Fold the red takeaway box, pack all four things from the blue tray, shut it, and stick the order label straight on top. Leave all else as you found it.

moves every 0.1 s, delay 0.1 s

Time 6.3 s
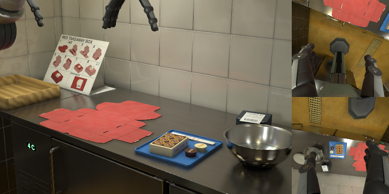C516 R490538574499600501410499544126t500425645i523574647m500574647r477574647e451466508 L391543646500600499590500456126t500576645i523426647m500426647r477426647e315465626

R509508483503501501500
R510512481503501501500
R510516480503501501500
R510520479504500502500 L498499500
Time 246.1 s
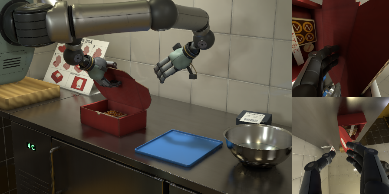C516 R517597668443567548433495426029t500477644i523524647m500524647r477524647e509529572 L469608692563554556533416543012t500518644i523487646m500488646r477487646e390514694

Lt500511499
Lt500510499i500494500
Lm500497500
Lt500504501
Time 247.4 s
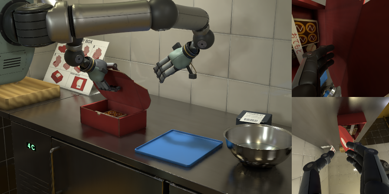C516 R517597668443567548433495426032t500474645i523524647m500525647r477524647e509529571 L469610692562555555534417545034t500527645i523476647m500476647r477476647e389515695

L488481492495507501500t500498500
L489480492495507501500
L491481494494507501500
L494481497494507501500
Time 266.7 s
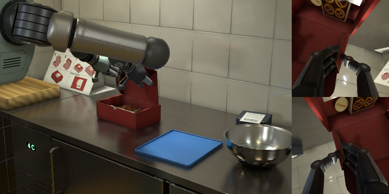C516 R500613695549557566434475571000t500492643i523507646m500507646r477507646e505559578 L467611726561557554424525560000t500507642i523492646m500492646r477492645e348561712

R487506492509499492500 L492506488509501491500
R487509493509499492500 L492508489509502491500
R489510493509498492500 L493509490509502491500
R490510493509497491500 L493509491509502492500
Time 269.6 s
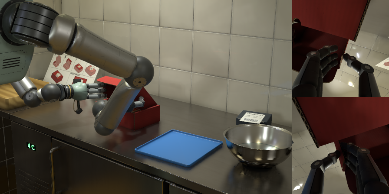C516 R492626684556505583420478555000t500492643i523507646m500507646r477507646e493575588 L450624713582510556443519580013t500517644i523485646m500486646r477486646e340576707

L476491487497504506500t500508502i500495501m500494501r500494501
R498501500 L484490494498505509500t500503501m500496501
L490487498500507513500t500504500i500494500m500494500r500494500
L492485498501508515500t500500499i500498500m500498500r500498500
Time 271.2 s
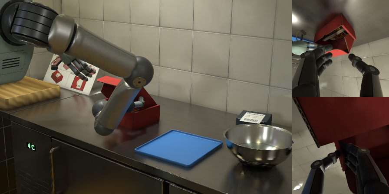C516 R491626685556505583420478555000t500492644i523507646m500507646r477507646e493576588 L439602707568572514490490599042t500531645i523471647m500471647r477471647e319528715

L515490498499514511500t500505500i500496500m500496500r500496500
L515491498500514511500t500501500i500499500m500499500r500499500e534480499
L517492499500514511500t500505500i500496500m500496500r500496500
L517494499499514511500t500501500i500499500m500499500r500499500
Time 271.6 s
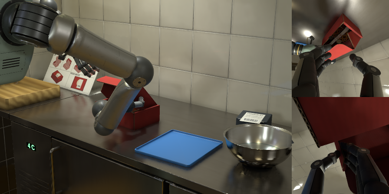C516 R491626684556505583420478555000t500492644i523507645m500507646r477508646e493576588 L445598706557582500513491599048t500534645i523468647m500468647r477468647e331520716

L518495498499515511500t500505500i500496500m500496500r500496500
L518495498499515511500t500501500i500499500m500499500r500499500
L519498498497514510500t500505500i500495500m500496500r500495500
L521501498495513509500t500501500i500499500m500499500r500499500
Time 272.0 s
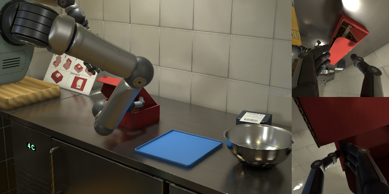C516 R491626684556505583420478555000t500492644i523507645m500507646r477508646e493576588 L453597706541590487536497593053t500537645i523466647m500466647r477466647e348514713

L525505497493513509500t500504500i500495500m500495500r500495500
L528508497492513509500t500501500i500499500m500498500r500499500
L528511497492513509500t500505500i500496500m500495500r500495500
L526511497492512509500t500502500i500499500m500499500r500499500e571511458
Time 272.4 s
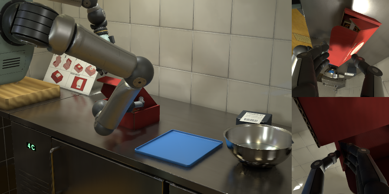C516 R491626684556505583420478555000t500492644i523507645m500507646r477508646e493576588 L464600704524592470553513583059t500539645i523462647m500462647r477462647e371514706

Rt500514494 L520510497492511508500t500505500i500496500m500496500r500496500e566518454
L513507499493511506500t500502500i500498500m500499500r500499500e554527455
R498500501 L506505499496507503500t500505500i500495500m500496500r500496500
Ri500488494 L501504499500503500500t500501500i500498500m500499500r500498500
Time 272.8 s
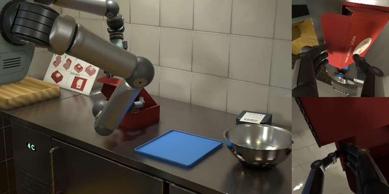C516 R492626684556505583420477555000t500492644i523506645m500507646r477508646e493576588 L472605703507590457564529571065t500543645i523460647m500460647r477460647e398521689

L496506499501500499500t500503500i500497500m500497500r500497500
L495507498501499499500t500498500i500501500m500501500r500501500
L495507498502499498500t500497500m500502500r500502500
L495505497t500499500i500501500m500501500r500501500
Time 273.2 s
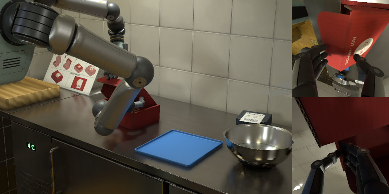C516 R492626684556505583420478555000t500492644i523506645m500507646r477508646e493576588 L472607703508590458565527571068t500544645i523458647m500458647r477458647e399523688

L496502497t500498500i500501500m500501500r500501500
Lt500499500
Ri500489494m500485492r500487494 L498500499
hold
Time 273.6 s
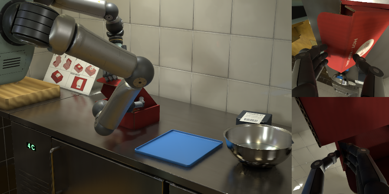C516 R492626684556505583420478555000t500492644i523506645m500507646r477508646e493576588 L471608702509591459565526571065t500542645i523458647m500459647r477459647e396522690

Li500501499
Li500502499
hold
L497501500i500501500
Li500500501
hold
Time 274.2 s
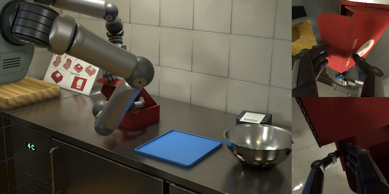C516 R492626684556505583420478555000t500492644i523506645m500507646r477508646e493576588 L471609702509591459565526571065t500542645i523460646m500459647r477459647e396522690

hold
Rt500508497i500494497m500491496r500493497
R499500500499498499500t500501500i500499500m500499500r500499500e503500493
R499500500498497498500t500499500i500501500m500501500r500501500e504501490
R499500499498497498500t500500499i500500499m500500499r500499500
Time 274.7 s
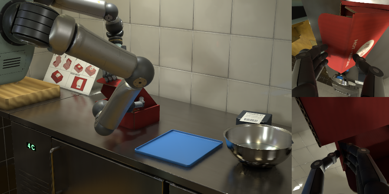C516 R492626684555505583419478555000t500491644i523506645m500507647r477509647e494576587 L470609702509591459565526571065t500542645i523459647m500459647r477459647e396522690

R498500499t500500499i500500499m500500499r500500499e503501492
R498499498499498499500m500499500r500499500e503502490
R498499497499497498500t500498500i500503500m500503500r500503499e504501490 Li500500499
R496498494499497499500t500499500i500502501m500502500e505500488
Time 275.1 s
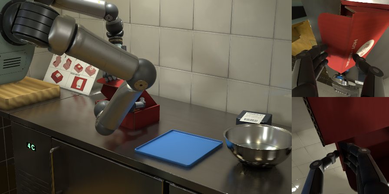C516 R492627684553506585417481553001t500489644i523507645m500508646r477510647e495576583 L471609702509591459565526571065t500542645i523459647m500459647r477459647e396522690

R491497482498497501500t500495500i500506501m500506500r500506500e507502476
R484494470497496503500t500498500i500503501m500503500r500502500e509503463
R481493462498495504500t500494500i500506501m500506501r500504501e508505453
R481491461498496505500t500497500i500503500m500503500r500501500e505506449 L498499498
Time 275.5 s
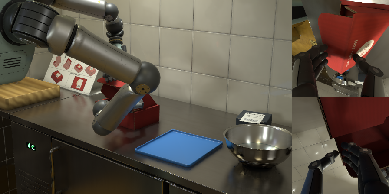C516 R488626677548510587415481549009t500486644i523511646m500512646r477514646e498577573 L471609702509591459565526571065t500542645i523459646m500459647r477459647e396522691

R488491468498499508500t500495500i500507500m500505500r500505500e503503457
R497490476499503511500t500493500i500509500m500507500r500507500e503498467 L498501499501500499500
R509489479499506514500t500491500i500510500m500509500r500509500 L496505499505500496500i500501501r500501500
R518488477498507515500 L494507497510500493500t500499500m500501500r500502500
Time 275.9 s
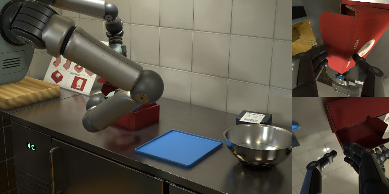C516 R484622662545518587417472549018t500481644i523517646m500517646r477517646e500579554 L471609702509591459565525571065t500542645i523459646m500459647r477459647e396522691

R526487474498508516500 L493507496512501491500t500497500
R532488473499508516500 L494507495513501490500t500494500i500504500m500503500r500503500
R534490475499508516500 L496507496512500490500
R534492477498508516500 L497506497512500490500t500494499i500504499m500503499
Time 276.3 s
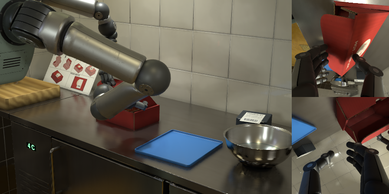C516 R495618652549532581432455559032t500474645i523524646m500524647r477524646e504567538 L469612701520595475568505573063t500541645i523459647m500460647r477461647e383519701

R532494480500509515500e501465469 L498507498512500491500t500494499i500505499m500503499r500503499
R529497483502510514500 L498507499512499492500i500505500m500503500
R526499486504511512500 L498507499513499491500t500495500i500506500m500503500r500503500
R526499487506512511500 L497507499513500491500i500506500
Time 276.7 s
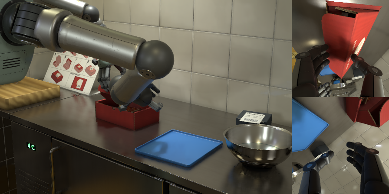C516 R510616643552542574453442566033t500474645i523524646m500524647r477524646e505552524 L469615700533594493566483573055t500537644i523461646m500464646r477464646e375518705

R526499489507513511500 L497507499513500491500t500495500m500503500r500503500
R526498490507513511500 L498507499512499492500i500505500r500503500
R526498490507512511500 L498507500512499491500t500495500i500505500m500503500r500503500
R527498491507513511500 L499507500513500491500i500506500r500503500
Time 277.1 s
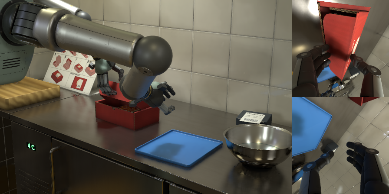C516 R522615638558545568476429567033t500474645i523524646m500524647r477524646e503549519 L469618700545589511562461568050t500534645i523464647m500467646r477466646e372519707

R527499492506513510500 L499507500513500491500t500495500m500503500
R527499493506513510500 L499507501512499490500i500506500m500503500r500503500
R527499494507513511500 L499507501512499490500t500495499i500506499m500503500
R527498495507513511500 L500506501512499491500i500506499m500503500r500503500
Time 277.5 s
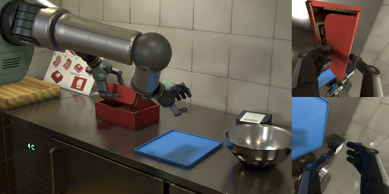C516 R535615634563548561500421561033t500474645i523524646m500524647r477524646e503547518 L469620700556578527554440559044t500531645i523466647m500469646r477469646e371522708

R527498496506512511500 L500504501507500495500t500495499
R527498498507512511500 Li500505500m500502500r500502500
R527498500507513510500e506497513
R527498501506513510500 Lt500497500
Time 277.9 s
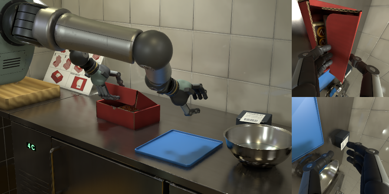C516 R548615633565552554525417550033t500474645i523524646m500524647r477524646e504546519 L470622701562570536549430553040t500530644i523467646m500472646r477472646e372525708

R528498502506513511500 Lt500498500i500504500m500499500r500499500
R525499503506512511500 Lt500499500
R516498502504508506500 Li500503500
R504498501501503502500 Lt500499500m500499500r500499500
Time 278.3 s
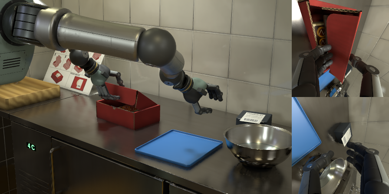C516 R560615633566558547546419535033t500474645i523525646m500524647r477524646e506545525 L470622701562570536549430553040t500530645i523468647m500472646r477472646e372525708

R499498500 Lt500499500
Lt500501500m500499500r500499500
hold
hold
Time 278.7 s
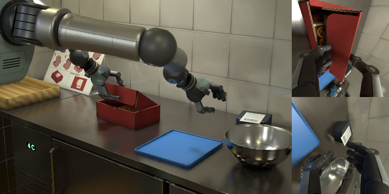C516 R562615634566559546549419533033t500474645i523525646m500524647r477524646e506545526 L470622701562570536549430553041t500531645i523468647m500471646r477471646e372525708

R498499501 Lt500499500
R498499502
Lt500498500
hold
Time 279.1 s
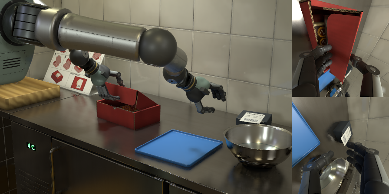C516 R561615634566559546549419533033t500474645i523525646m500524647r477524646e506545526 L470622701562570536549431553043t500532645i523469647m500471646r477471646e372525708

hold
R509505503500498499500 L498505498505500495500t500496499i500503499m500501500r500501500e498514502
R520511507501497499500t500504499i500499500m500498499r500498499 L497510497508500492500t500494499i500504499m500502500r500502500e495523503
R524513509501496500500t500500501i500501500m500499500r500500501 L495510497504500496500t500493499e496518503
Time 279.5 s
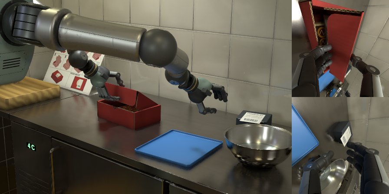C516 R565617635566559547547419534033t500474645i523524646m500524646r477524646e507546527 L469623700564566539546426550043t500532645i523469647m500471646r477471646e371527709

R523512508500496500500t500503500i500499500m500498500r500499500 L496504498499500501500i500505500
R522513507500496499500t500500501i500500501m500500501 L497502498496500504500m500501500r500501500
R522513507500496499500t500502499 L497501498494500505500i500506500m500502500r500502500
R523512508501496500500t500500501i500499500 L497500498493500507500i500506499
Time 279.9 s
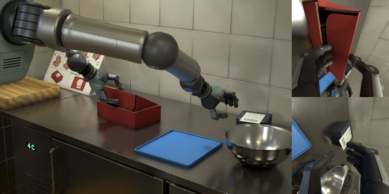C516 R575623639563558551545419537030t500476645i523524646m500523647r477523646e508549533 L469625699563568538547428551039t500530645i523469647m500473646r477473646e370531709

R523512508501496500500t500501500m500499500 L498500499491500508500t500494499i500506499
R523512508500496499500t500500501i500498500 L497501499490500509500m500501500r500501500
R521511508500497499500 L497500499489500510500m500501500r500501500
R512506505 L497500498489500510500t500494499i500505499
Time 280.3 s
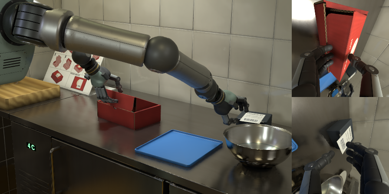C516 R586629643560558555542418539029t500476645i523523647m500523647r477523646e509553541 L468626699554580527555442560036t500528645i523472646m500474646r477474646e370529709

L496502497489500511500m500502500r500502500
L496502497489500511500t500494499i500502500
L496501496489500511500
L496502496489500511500t500497499
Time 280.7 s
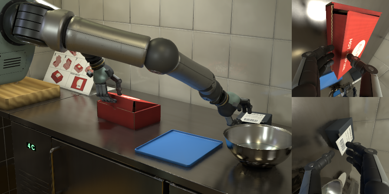C516 R588631644560557556542418539029t500476645i523523647m500523647r477523646e509554544 L467627698540591513563462568032t500526645i523476646m500476646r477476646e373528708

L496504497490500511500t500501500i500498500m500498500r500498500e517501491
R499499500 L496506497490500512500t500503500i500497500m500497500r500497500e521502488
Re501499505 L497507498490499512500e522505487
L497508499490499511500t500503500i500497500m500497500r500497500e522507487
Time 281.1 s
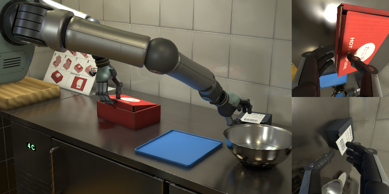C516 R588631644560558556542418539029t500476645i523522647m500523647r477523646e509554544 L465629696524597498567485572035t500528645i523474646m500474646r477474646e379528705

L498508500491500510500e523508486
L498508500491500509500t500502500
L499506500492500508500
L499503500495500505500
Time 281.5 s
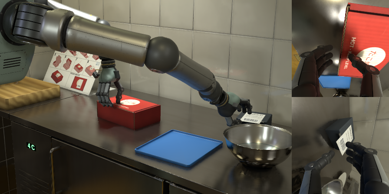C516 R588631644560557556542418539029t500476645i523522647m500523647r477523646e509554544 L465633695509598485568505573040t500531645i523472646m500472646r477472646e387531699

hold
Lt500500501
hold
Lt500499501
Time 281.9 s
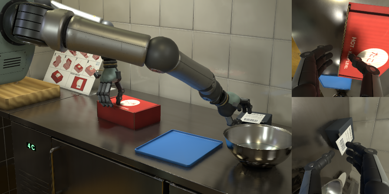C516 R588631644560557556542418539029t500476645i523522647m500523647r477523646e509553544 L465633695507598482568509573041t500531645i523472646m500472646r477472646e391532697

hold
R502501503 L498496500501500499500m500499500r500499500
R508504507500499500500 L497488500503500497500
R511506510i500499500m500499500r500498501 L497481502504500495500t500501499i500498500m500498500r500498500
R510506510r500498501 L495480504504500494500
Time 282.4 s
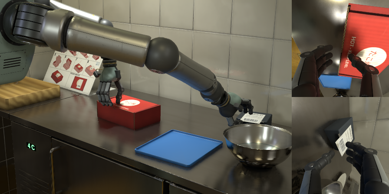C516 R590632645560558556542418539029t500476645i523522647m500523647r477523646e509555547 L465631695508598484568506573041t500530645i523472646m500472646r477472646e389530698

R508506509t500502500i500498500m500498500r500497500 L492481510503500495500t500503499i500497500m500497500r500497500
R507505507 L488480518501500495500t500503500i500497500m500497500r500497500
R505505506i500499500m500499500 L484481528500499495500t500504500i500497500m500497500r500497500
R503503504t500505498i500498499m500498499r500497499 L479482538500499495500t500504500i500496500m500496500r500496500
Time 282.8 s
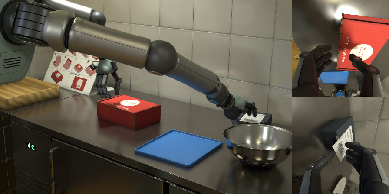C516 R595635649559558556542418540026t500477645i523521647m500521647r477521647e508558555 L462623700516598488568498573045t500532645i523469646m500469646r477469646e380525704

R500501503t500503500i500498500m500498500r500498500 L477484542500500496500
Rt500504500i500496500m500495500r500496500 L478487543500500496500t500505500i500495500m500495500r500495500
Rt500503499i500499500m500499500r500499500 L480490543500500495500t500503500i500497500m500497500r500497500
Rt500501500m500499500 L482494541500500496500t500506500i500495500m500495500r500495500
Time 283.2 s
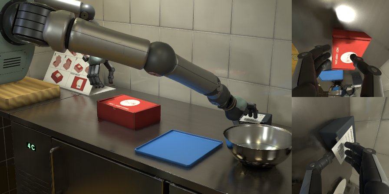C516 R596637651560558556542418540021t500480645i523519646m500519647r477518646e508559558 L454616718523597489567493574052t500536645i523466646m500465646r477465646e367522710

Rt500504500i500497500m500497500r500497500 L484496541500500496500t500503500i500497500m500498500r500498500
Rt500504500i500496500m500495500r500496500 L486497541500500497500t500506500i500495500m500495500r500495500
Rt500504500m500495500r500496500 L487498542500499497500t500503500i500498500m500498500r500498500
Rt500505500i500495500m500495500r500495500 L489498543500499496500t500505500i500495500m500495500r500495500
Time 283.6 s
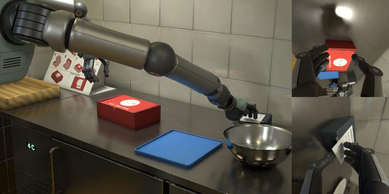C516 R596637651560557556542418540015t500484645i523516646m500516647r477516646e508559558 L447614737528595489566489574060t500540645i523461646m500462646r477462646e361523712

Rt500504500i500495500m500495500r500495500 L491498534501500497500t500504500i500495500m500495500r500496500
R499498499t500504500m500495500 L495499516t500504500m500496500
Rt500504500i500495500m500495500r500495500
Rt500504500i500495500m500495500r500495500
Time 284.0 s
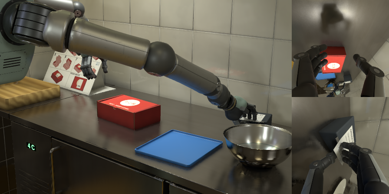C516 R596637651560558556542418540004t500488645i523511646m500510647r477511646e508559558 L444614751532594489566486574070t500544645i523456646m500457646r477457646e362524712

Rt500502500i500495500m500495500r500499500
Rt500501500i500498500m500499500r500499500
Rt500505498i500499499m500497498r500497499
Rt500509496i500498498m500495497r500495498
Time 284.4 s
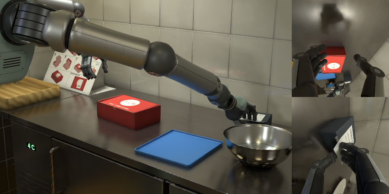C516 R596636651560557556542418540001t500489645i523507647m500508648r477509647e508559558 L444614750532594489566486574071t500546645i523456646m500456646r477457646e362524712

Rt500511495i500496498m500494497r500493497
hold
Rm500493497
R498499498 L499499498
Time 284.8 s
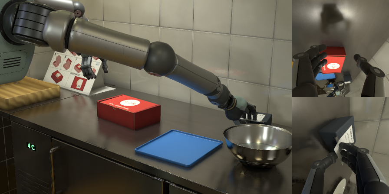C516 R596636651560557556541418540000t500491645i523506646m500508647r477509647e508559558 L444614750532594489566486574072t500546645i523456646m500456646r477457646e362524712

hold
Rr500493497
hold
hold
R498495498
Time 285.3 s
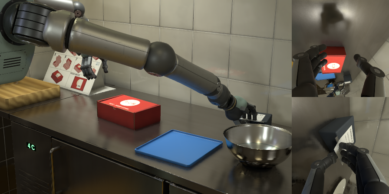C516 R596636651560557556541418540000t500491645i523506646m500507647r477509647e508559558 L444614750532594489566486574072t500546645i523456646m500456646r477457646e362524712

R498491498
R498486498
R498483498
R498480499m500492497r500498500
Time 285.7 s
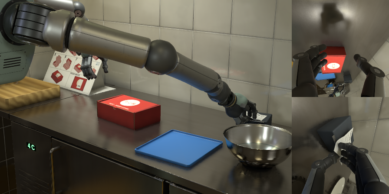C516 R596633650560557556542418540000t500494643i523503645m500507647r477504645e508557556 L445614750532594489566486574072t500546645i523456646m500456646r477457646e362524712

R498479499
R497476497e503487494
R496472496m500491496e502485490
R496468494e502485489
